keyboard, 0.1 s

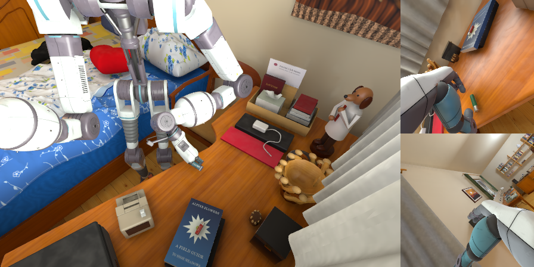R -400 249 73, 68 2 -73, -69 -31 -66, 119, tips 21 -14 152, 30 130 154, 6 130 155. L 11 801 553, 34 90 26, -65 3 76, 29, tips 24 -24 134, 24 -93 136, 9 -54 93. Camera 833, 3 74 67, 100 -5 0

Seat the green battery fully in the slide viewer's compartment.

L> a1
